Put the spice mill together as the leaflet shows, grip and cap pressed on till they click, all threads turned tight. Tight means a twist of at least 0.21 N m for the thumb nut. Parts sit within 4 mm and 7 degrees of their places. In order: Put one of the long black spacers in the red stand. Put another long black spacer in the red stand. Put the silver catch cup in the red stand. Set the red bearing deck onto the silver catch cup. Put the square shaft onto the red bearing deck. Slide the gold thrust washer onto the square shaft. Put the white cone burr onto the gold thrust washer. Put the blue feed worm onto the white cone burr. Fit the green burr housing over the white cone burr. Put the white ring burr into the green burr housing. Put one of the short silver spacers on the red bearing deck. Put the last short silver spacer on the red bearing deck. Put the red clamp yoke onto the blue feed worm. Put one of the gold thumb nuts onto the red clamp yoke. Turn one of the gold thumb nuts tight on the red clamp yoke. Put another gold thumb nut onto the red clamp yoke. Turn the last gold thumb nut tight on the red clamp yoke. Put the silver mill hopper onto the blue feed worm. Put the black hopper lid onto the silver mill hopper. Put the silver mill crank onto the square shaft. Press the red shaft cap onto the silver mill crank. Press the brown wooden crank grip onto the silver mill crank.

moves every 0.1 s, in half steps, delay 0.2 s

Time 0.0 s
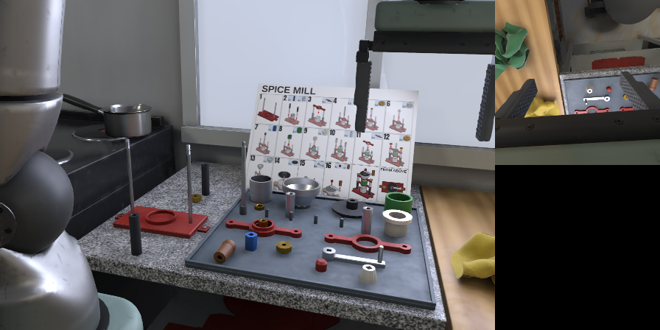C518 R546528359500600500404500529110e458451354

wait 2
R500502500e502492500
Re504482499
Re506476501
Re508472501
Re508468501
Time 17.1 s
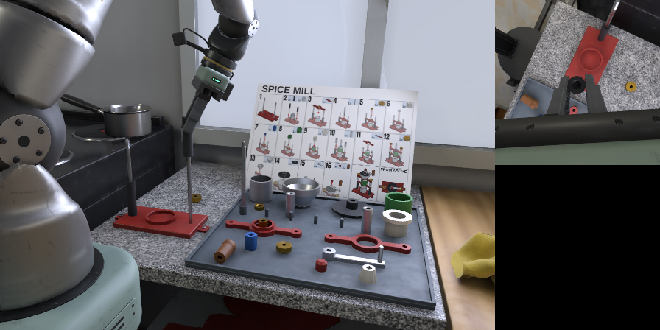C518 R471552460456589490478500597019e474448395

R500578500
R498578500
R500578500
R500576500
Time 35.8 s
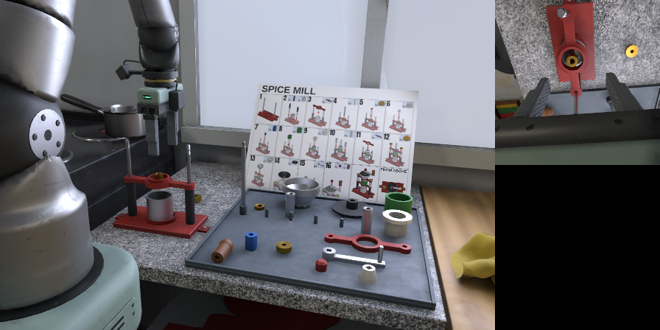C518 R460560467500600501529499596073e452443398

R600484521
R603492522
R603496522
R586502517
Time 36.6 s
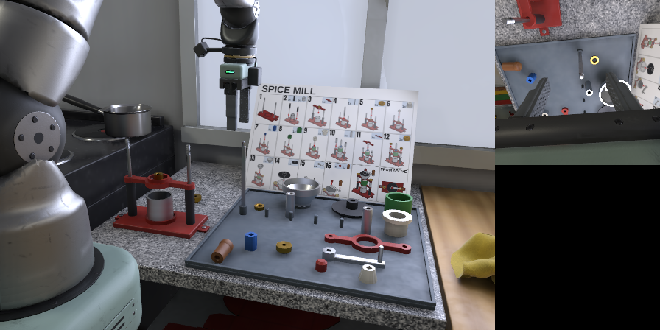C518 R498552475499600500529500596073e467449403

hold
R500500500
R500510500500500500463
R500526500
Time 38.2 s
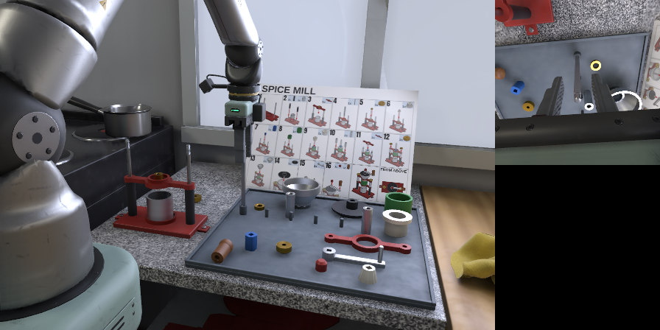C518 R500570475500600500529500596035e471456409

hold
R500492500
R500478500
R489460498
R471446494
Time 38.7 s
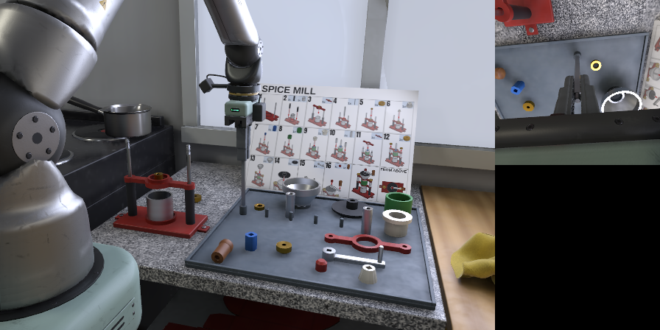C518 R500569475500600500529500596007e471456409

R446442490
R429448487
R418454482
R416454481
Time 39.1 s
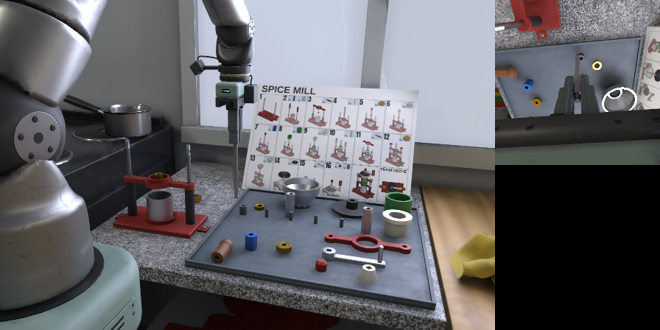C518 R492557473501600500530499596007e463448402

R418454482
R417454485
R416456483
R419456484
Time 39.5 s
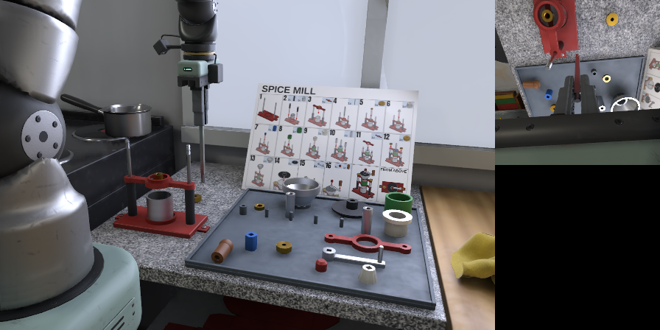C518 R475548470501600500530499596007e456442395

R433468486
R454488491
R475502494
R489502498
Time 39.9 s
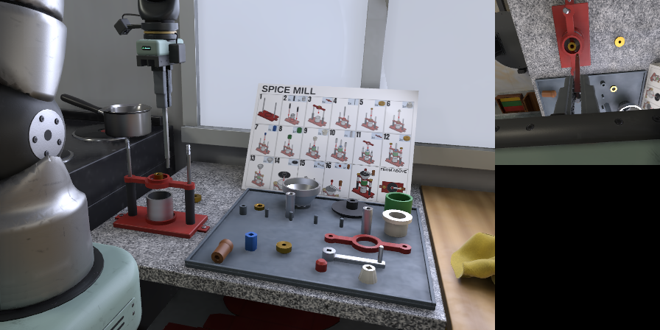C518 R458539466501600500530499596007e448437387

hold
hold
R500508500
R500516500
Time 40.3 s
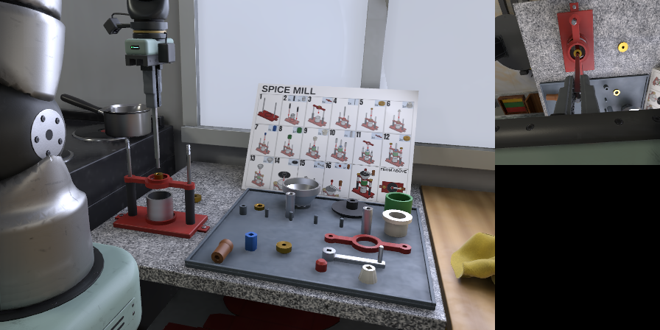C518 R455540465500600500530500596007e447437387

R500516502
R500514500
R500518498
R500522500
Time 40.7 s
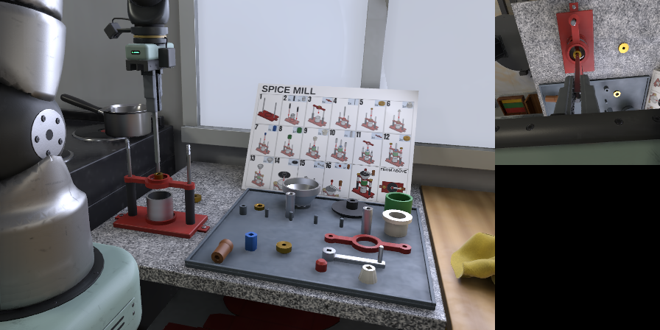C518 R455542466500600500530500596007e448438388

R500522500
R500516500
R500508500
hold
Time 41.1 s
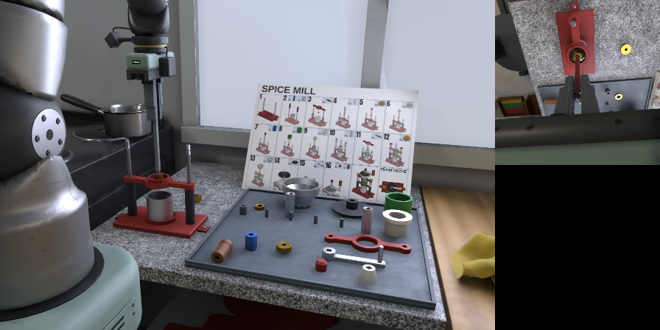C518 R455547466500600500529500596007e448439390

hold
R500500500500500500535
hold
hold
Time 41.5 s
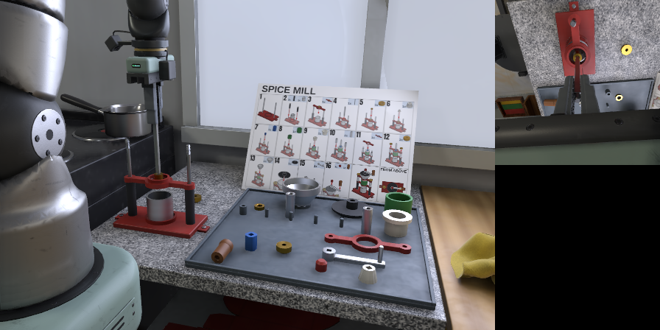C518 R455548466501600500529500596007e448439391

hold
R500498500
R500484500
R502464500
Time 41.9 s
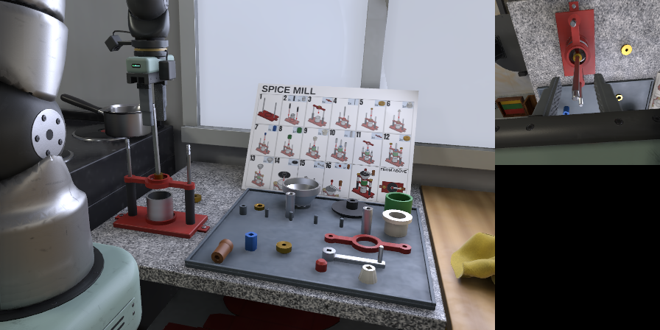C518 R455548466501600500529500596042e448439391

R506438501
R513428506501496504500
R539472514504488510500
R564528522504482515500
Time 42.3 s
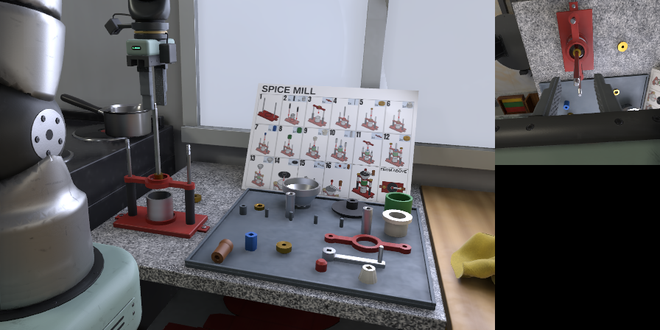C518 R455538466500600500529500596042e447437387

R575560525503480520500
R572566523503480520500e569536550
R570566521503480518500e575544549
R570566523503480518500
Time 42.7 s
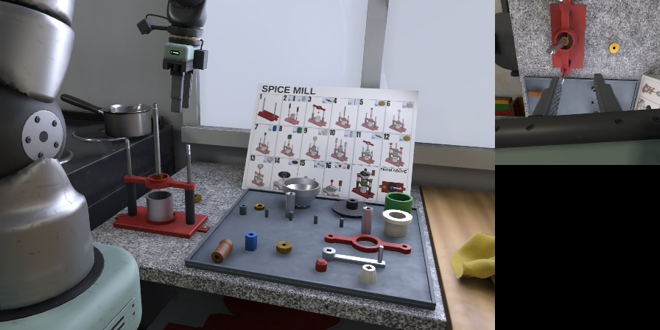C518 R469544470488599502516500599042e455440392

R570566523503480518500
R570566521501480518500
R570564521501480518500
R570566521501482518500
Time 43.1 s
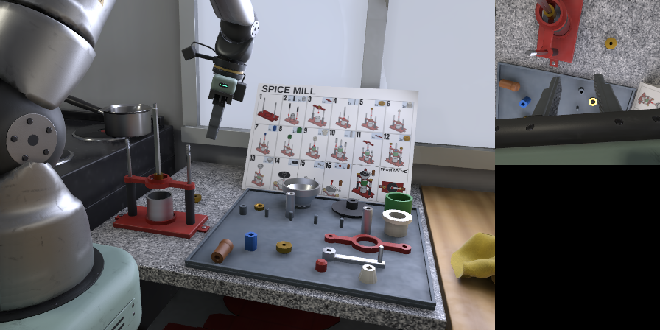C518 R485558476474596500500500600042e472451403

R570568519499482516500
R566570518499482516500
R553578516498486512500
R540584510497490509500
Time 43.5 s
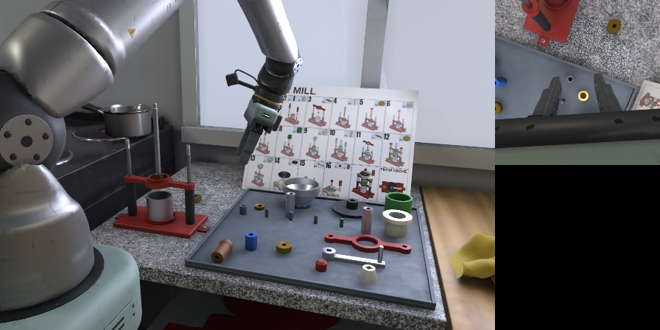C518 R500573480461592494485500599042e488470413

R521574507499494504500
R511554502500498502500
R502528502
hold
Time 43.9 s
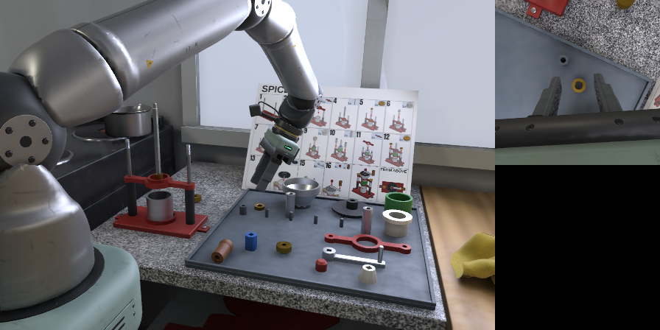C518 R508590482456589490478500598042e497490420

hold
hold
R500518500
R500534498
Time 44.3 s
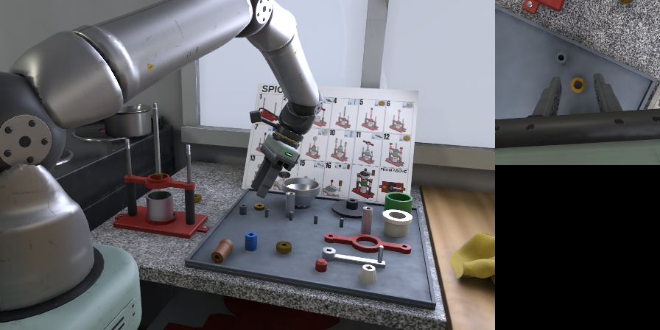C518 R508592482456589490478500598042e498492421

R498540498
R500534500502498500500
R500520500
R500506500
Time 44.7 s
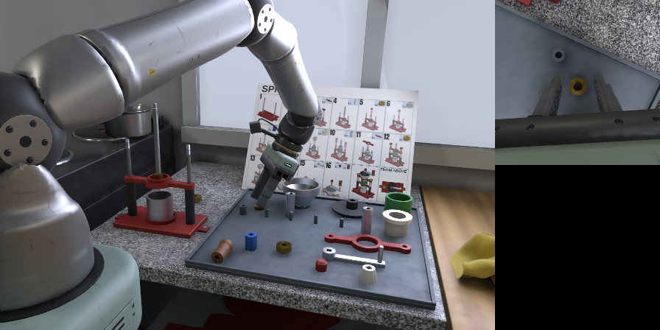C518 R508599482456589490478500598042e498496422

hold
hold
R500500500500500500460
R500500500500500500460
R500500500500500500460
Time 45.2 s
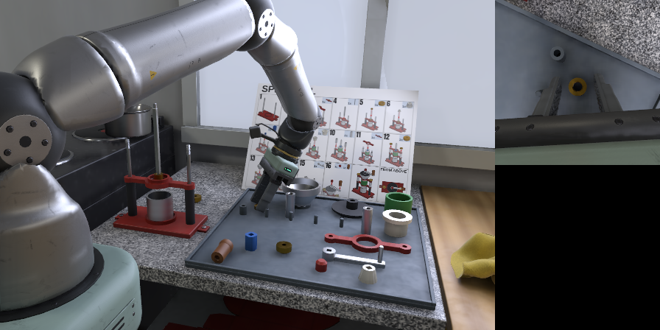C518 R508601482456589490477499597042e499497422

hold
R500496500
R500482500
R498460500
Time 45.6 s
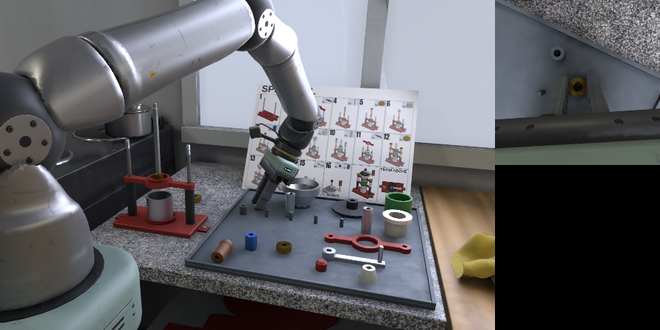C518 R508601482456589490477499597022e499497422

R489434496500494500500
R478414491500488500500e485440482
R464408488498480500500e477434479
R451412483498472500500
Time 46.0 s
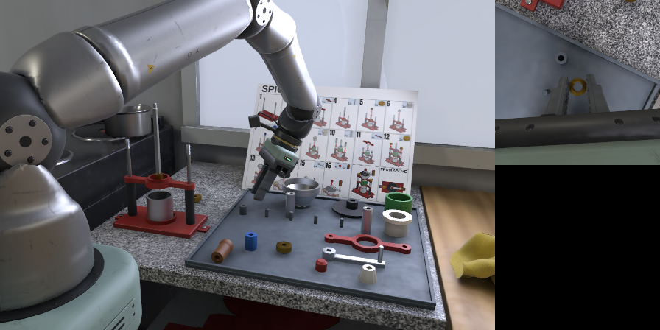C518 R507592482456589490476499597022e497491420

R440420481500468500500
R436426478500464500500
R436430478498462500500
R436432478498464500500
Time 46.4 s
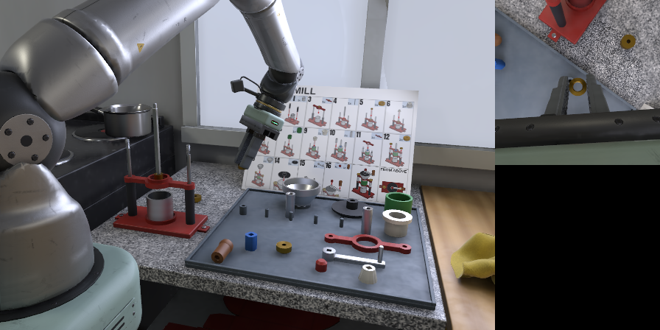C518 R496573478459589482458499591022e491476416

R436430478498464500500
R436430478498464500500
R436432480500464500500
R436430480500464502500
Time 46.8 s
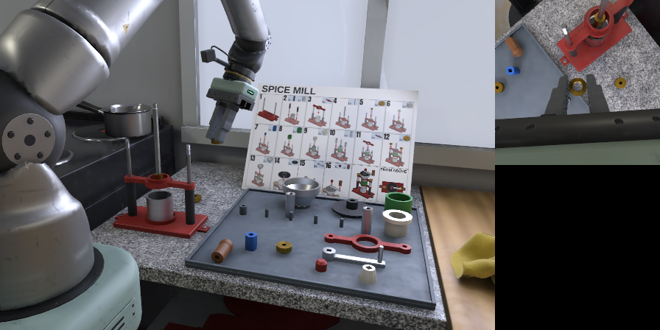C518 R482557473466589470434500575022e481464413

R436430478498464500500
R436432480498464500500
R438434479498464500500
R442442481500466500500
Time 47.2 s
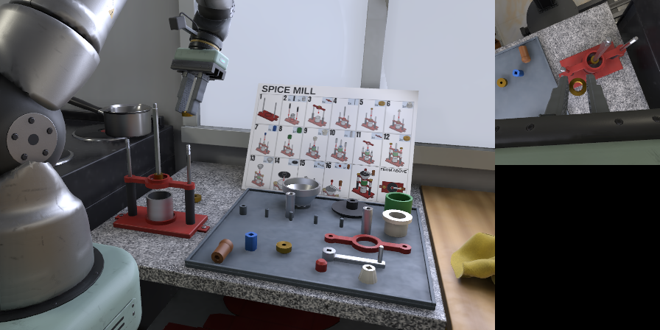C518 R468542468476589462416500554022e471455408

R457478486500476500500
R475512494500486500500
R492518499
R498506498
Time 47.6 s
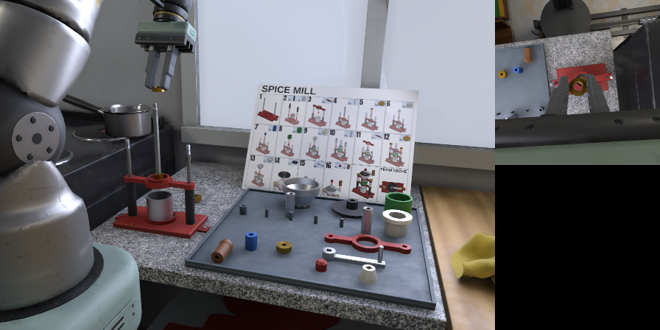C518 R455531464486589457405500531022e463449404

hold
hold
R500510500
R500520498498500500500
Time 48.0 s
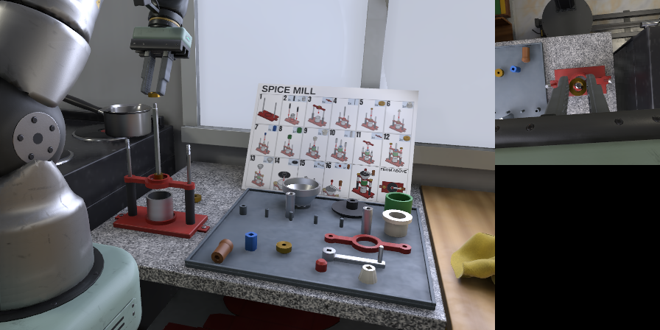C518 R454533464487589457404500530022e463449404

R502520500
R502516500e511506504
R500514500
R500516500
